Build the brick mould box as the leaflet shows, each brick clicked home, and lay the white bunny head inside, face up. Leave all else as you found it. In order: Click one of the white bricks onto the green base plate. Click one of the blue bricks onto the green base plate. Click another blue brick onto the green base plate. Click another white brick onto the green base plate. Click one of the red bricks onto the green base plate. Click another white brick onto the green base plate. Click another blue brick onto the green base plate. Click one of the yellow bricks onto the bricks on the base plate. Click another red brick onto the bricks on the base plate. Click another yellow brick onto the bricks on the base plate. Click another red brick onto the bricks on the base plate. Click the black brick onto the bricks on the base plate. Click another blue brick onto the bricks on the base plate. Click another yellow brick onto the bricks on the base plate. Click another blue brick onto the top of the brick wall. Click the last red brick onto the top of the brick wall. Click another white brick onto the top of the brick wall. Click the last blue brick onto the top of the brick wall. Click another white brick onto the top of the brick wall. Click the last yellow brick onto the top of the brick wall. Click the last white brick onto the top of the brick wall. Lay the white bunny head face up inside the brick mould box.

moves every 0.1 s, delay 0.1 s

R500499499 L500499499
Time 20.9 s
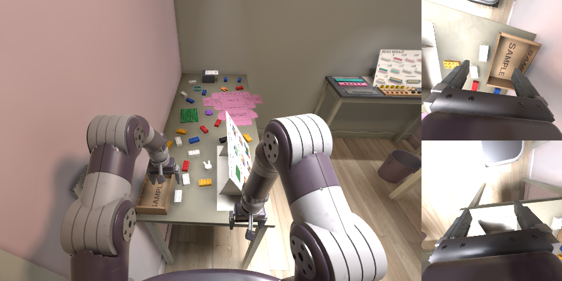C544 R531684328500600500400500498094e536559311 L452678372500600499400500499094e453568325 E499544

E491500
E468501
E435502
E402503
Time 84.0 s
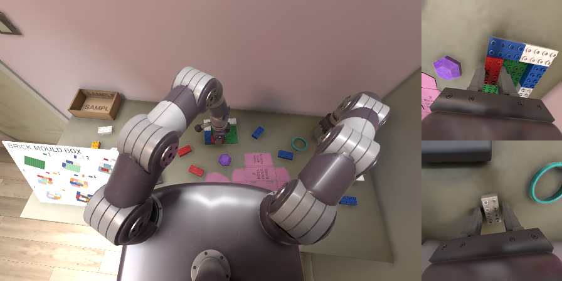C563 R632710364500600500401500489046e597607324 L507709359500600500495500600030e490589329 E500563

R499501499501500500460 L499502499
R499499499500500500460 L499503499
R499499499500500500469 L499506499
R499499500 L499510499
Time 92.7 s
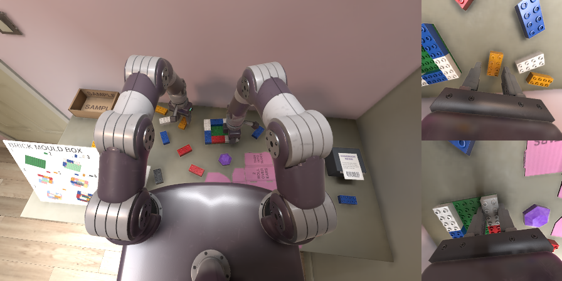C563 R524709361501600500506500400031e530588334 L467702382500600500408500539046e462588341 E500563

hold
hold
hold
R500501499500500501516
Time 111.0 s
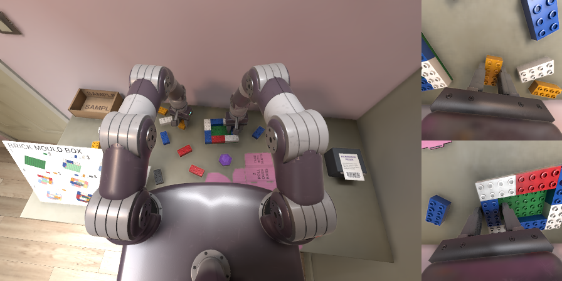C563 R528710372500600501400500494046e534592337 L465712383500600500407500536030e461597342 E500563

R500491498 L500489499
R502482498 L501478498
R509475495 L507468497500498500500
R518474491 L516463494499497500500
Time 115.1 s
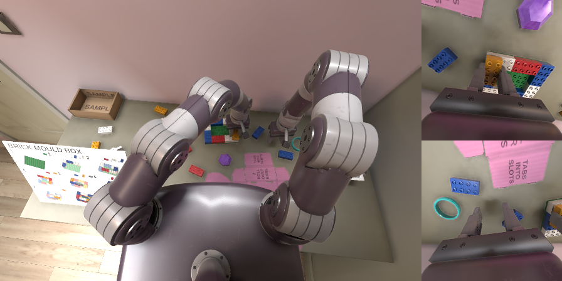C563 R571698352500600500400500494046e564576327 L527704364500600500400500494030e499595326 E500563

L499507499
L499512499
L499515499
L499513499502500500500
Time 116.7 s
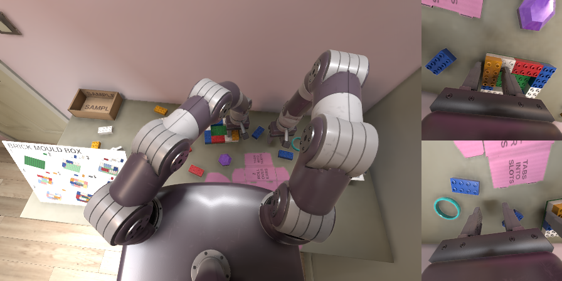C563 R571698352500600500400500494046e564576327 L527706364500600500400500494046e499596327 E500563

R499498499 L500497499
R499494499 L500492499
R499489499 L499486499
R499484499 L495480498
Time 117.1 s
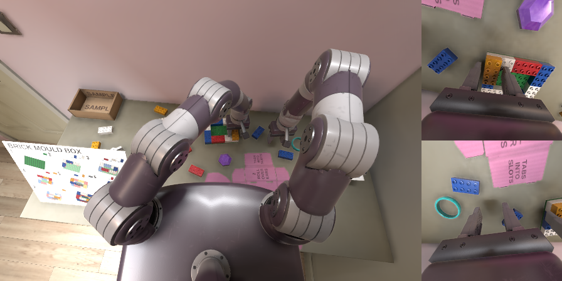C563 R571697352500600500400500494046e564575327 L527704364500600500400500494046e499595326 E500563

R499482499 L490479495
R499486499 L480486490
R499491499 L470494485
R499495499 L464498483
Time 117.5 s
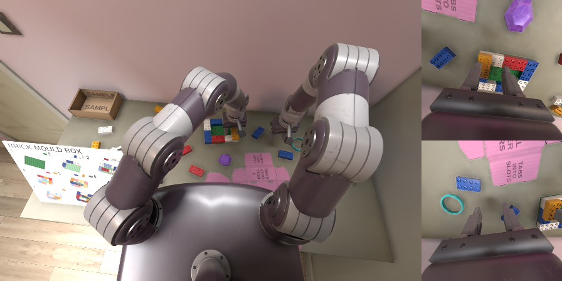C563 R571690352500600500400500494046e563569324 L519697361500600500400500494046e494584325 E500563

L465499483
L475499488
L486500493
L494500497
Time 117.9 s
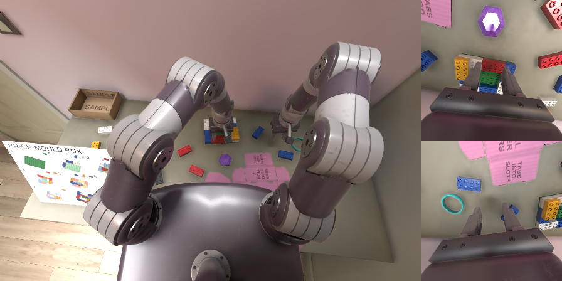C563 R571690352500600500400500494046e563569324 L509697355500600500400500494046e490579325 E500563

hold
L499499499
hold
B499500500
B491497498
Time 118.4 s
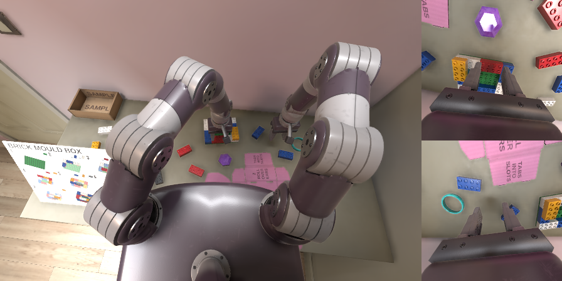C563 R571690352500600500400500494046e563569323 L508697355500600500400500494046e489579325 E500563

B478492495
B468488493
B469489493
B480493495
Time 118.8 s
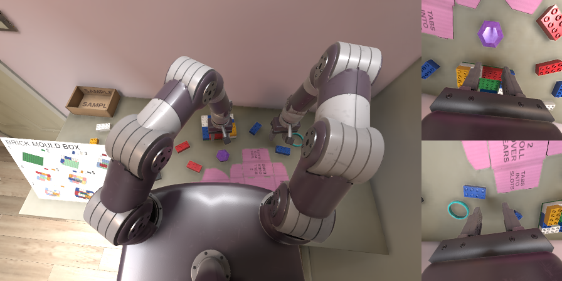C563 R572690351501600500400501494046e564569321 L509697354500600500400500494046e490578322 E500563

B493494496
R496502508 B500487492
B501474485
R504501500500500501500 B500460478
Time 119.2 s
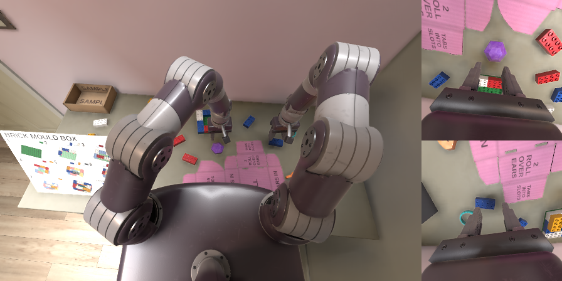C563 R572690353501600500400501494046e565569325 L509697356500600500400500494046e491579326 E500563

B498450472
B497444469
B497442467
B497444468
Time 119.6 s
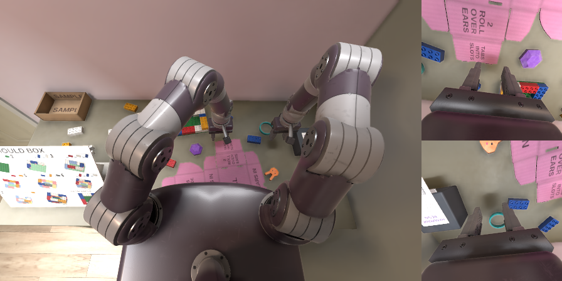C563 R571690352500600500400500494046e567569323 L508697355500600500400500494046e493579325 E500563

B498450472
B499460477
B499472483
B499485491
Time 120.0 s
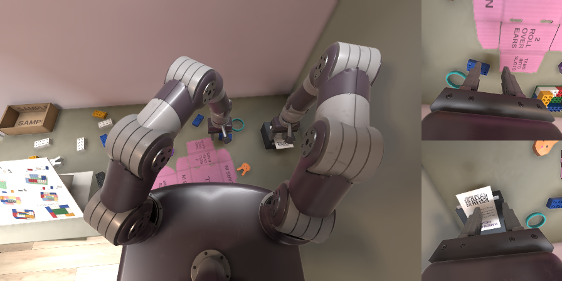C563 R570690352500600500400500494046e563569323 L507697355499600500400499494046e489579325 E500563

hold
hold
hold
hold
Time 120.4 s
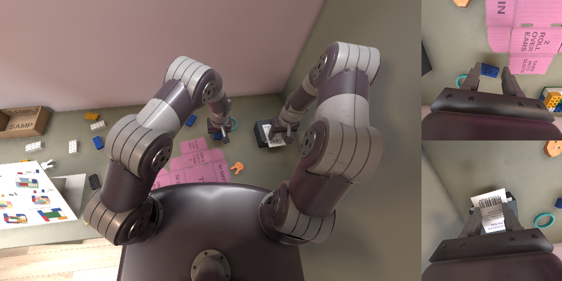C563 R571690352500600500400500494046e563569324 L507697355500600500400500494046e489579325 E500563

hold
hold
hold
hold
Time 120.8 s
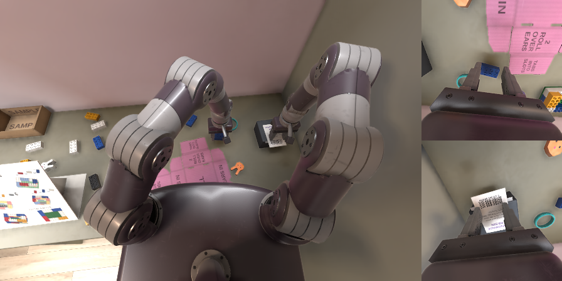C563 R571690352500600500400500494046e563569324 L508697355500600500400500494046e489579325 E500563

L495499499500499500500
L491499498500497500500
R500499499 L480500497500493500500
L468500496500488500500
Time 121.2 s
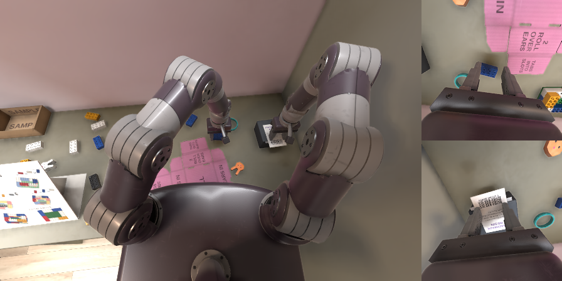C563 R571690352500600500400500494046e563569324 L506697355500600500400500492046e489578325 E500563

L457500495500484500500
L451500493500483500500
L450501491500482500500
L450501490500481500500
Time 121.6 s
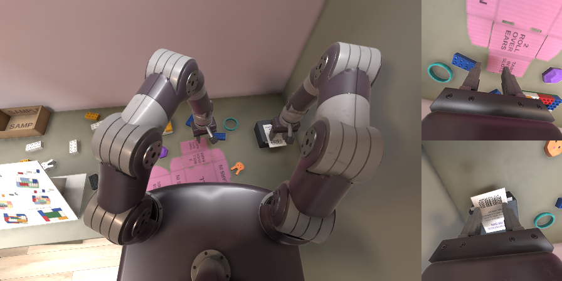C563 R572690352500600500400500494046e564569324 L487697353501600500405500467046e475574328 E500563

L450500488500482501500
L450500487500482501500
L451501486500482501500
L451501485500482501500
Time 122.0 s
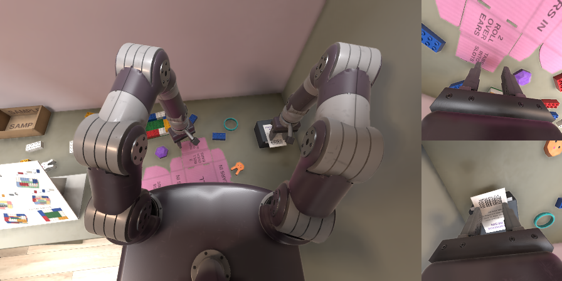C563 R572690352500600500400500494046e564569324 L468697348501600500416500445046e464573329 E500563

L452500483500482501500
L452500482500481500500
L453501481500481500500
L453501479500482501500
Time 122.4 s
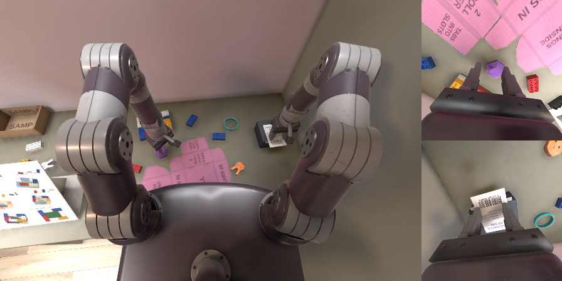C563 R572690352500600500400500494046e564569324 L445698341501600500438500422046e444572327 E500563

L454501477500482501500
Re500500501 L454501476500482500500e461501486
Re500500502 L456503475500482500500e462503482
L460504475500483500500
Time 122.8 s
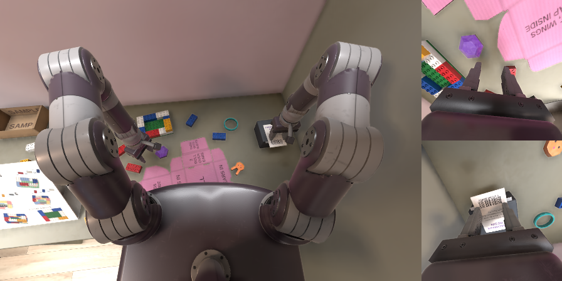C563 R572690352500600500400500494046e564569324 L428698333500600500458500409046e432571322 E500563

L470506480500488500500
L481507487500492501500
L491507492
L498506496500499500500
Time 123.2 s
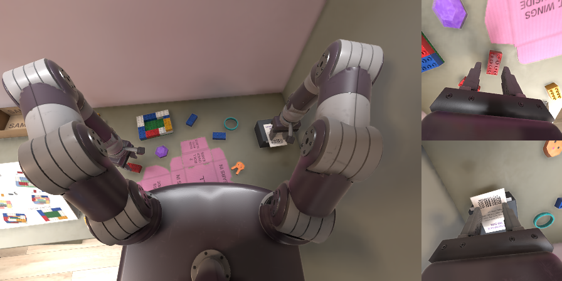C563 R572689353500600500400500494046e564568324 L414700325500600500477500403046e420573317 E500563

L500503498
hold
hold
hold
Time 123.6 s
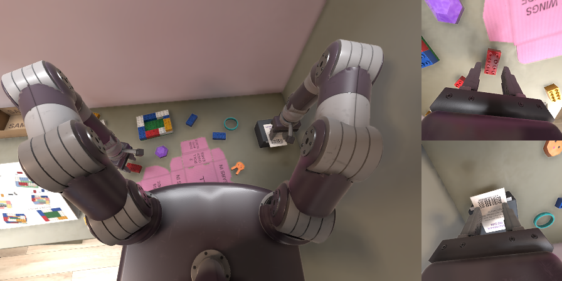C563 R572689352500600500400500494046e564568324 L413701324500600499478499403046e419574317 E500563

hold
L501500500
L502500500
hold
hold
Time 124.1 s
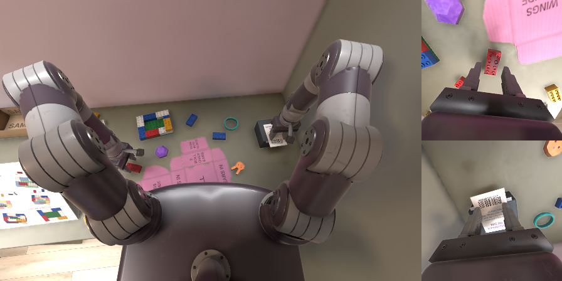C563 R572689352500600500400500494046e564568324 L414701324500600499478499403046e419574317 E500563

hold
L500502499501500500500
L501506499
L501510498
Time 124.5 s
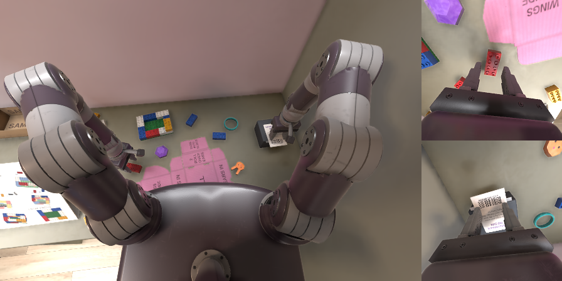C563 R572689352500600500400500494046e564568324 L414703324500600500478500403046e419576317 E500563

L501513498
L501514499
L501513499
L500509499
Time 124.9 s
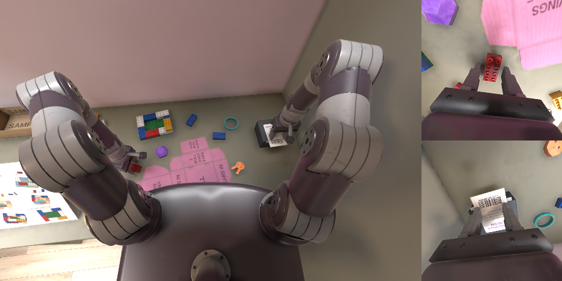C563 R572689352500600500400500494046e564568324 L414709324500600500478500403046e419582317 E500563

L500505499
hold
hold
hold
L500499500501500500460
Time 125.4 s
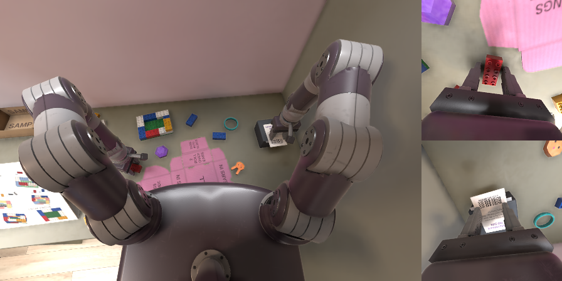C563 R572689352500600500400500494046e564568324 L414711324500600500478500403046e420584317 E500563

L500500499501500500460
L500500499500500500460
L501500499500500500490
L500500499500500500490
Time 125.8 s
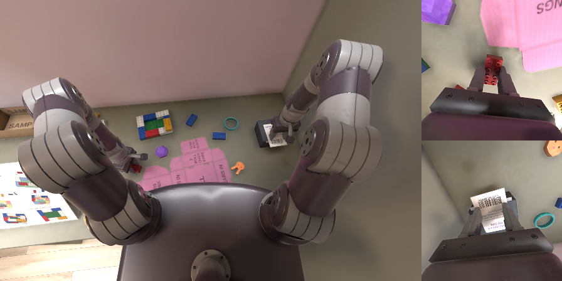C563 R572689352500600500400500494046e564568324 L414710324500600500478500403030e420584316 E500563

L500500499500500500490
hold
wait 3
L500489499
Re500500499 L501478499e502479498
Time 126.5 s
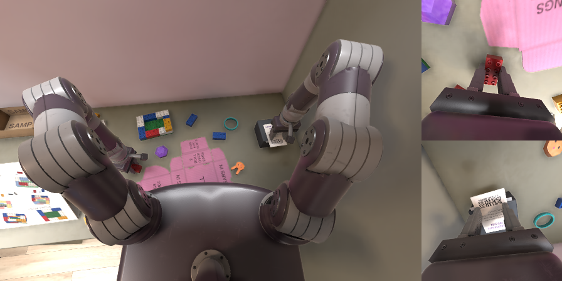C563 R572689352500600500400500494046e564568324 L414710324500600500478500403030e420584316 E500563

L503468504500502500500
L505463511500505500500
L510470522499510499500
L514480533499515499500
